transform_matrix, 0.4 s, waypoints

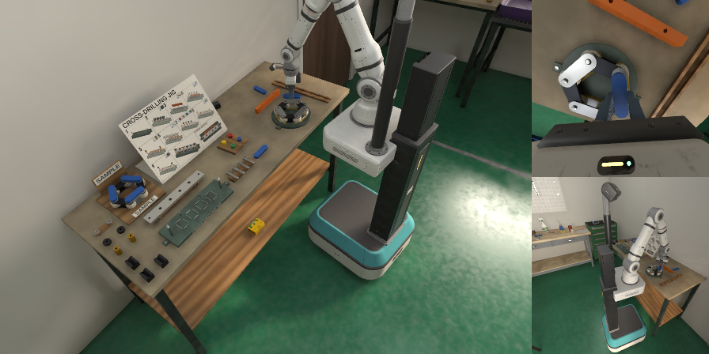R 449 73 89, 1 0 -100, 60 -80 0, 25. Base. Camera -546 1135 1136, 51 -43 -75, -71 -70 -8
matrix: 0.799 0.601 0.008 0.449 0.601 -0.799 0.002 0.073 0.008 0.003 -1.000 0.089; gripper: 0.025
base: 0.000 0.000 0.000

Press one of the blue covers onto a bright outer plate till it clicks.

matrix: 0.798 0.603 0.009 0.450 0.603 -0.798 0.003 0.071 0.008 0.003 -1.000 0.078; gripper: 0.016
